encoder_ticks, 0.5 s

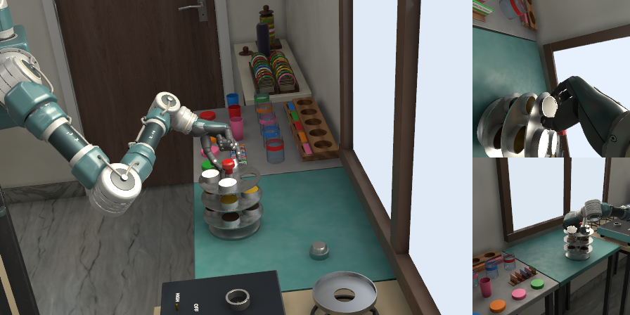R joints 33 38 -50 116 -5 -92 28, 547 -200 973, 18 -59 -79, 98 15 11, 28, tips 15 17 125, 15 75 125, 7 45 63, -10 41 56, -22 41 51. Torso joints 785. Base. Camera 125 -1631 1745, 26 85 -46, 94 -34 -9
2425,2486,1477,3363,1995,996,2370,28,15,17,125,15,75,125,7,45,63,-10,41,56,-22,41,51,785,0,0,2048

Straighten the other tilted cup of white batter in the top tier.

2429,2485,1482,3367,2002,989,2366,13,15,28,123,16,63,123,7,45,62,-10,43,56,-21,41,52,785,0,0,2048
